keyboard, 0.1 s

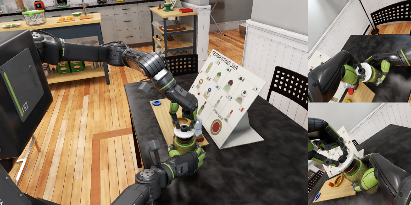R 69 519 589, 7 27 96, 100 0 -7, 71, tips 15 5 124, 21 90 126, 4 91 125, -12 91 121, -28 87 109. L 68 432 590, 0 100 0, -93 1 37, 13, tips 15 -26 125, 15 -64 126, 7 -45 64, -10 -42 57, -22 -42 52. Base. Camera 610, -3 50 87, 100 7 0

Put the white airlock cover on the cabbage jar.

R> x15 L> d1 r10 w2 z9 thumb 0 1 0 index 0 -2 0 middle 0 1 3 ring 0 0 2 little 0 2 2
